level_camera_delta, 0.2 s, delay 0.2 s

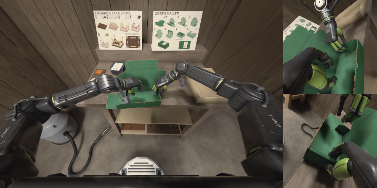R 126 496 439, 0 100 0, -100 0 -1, 4, tips 16 45 120, 22 63 125, 6 64 124, -10 43 56, -22 42 51. L -29 425 391, 13 95 28, -75 28 -60, 30, tips 15 -24 124, 23 -69 126, 6 -69 125, -10 -40 66, -21 -39 60. Base. Head 0 49. Camera 1408, 0 75 66, 100 0 0

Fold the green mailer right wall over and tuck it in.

R500500500500500500496t505527484i499483493m499484492r500500500l501499501 L534505472506468487501t500500499i500500500m500500500l499500499 B500500500 E500499
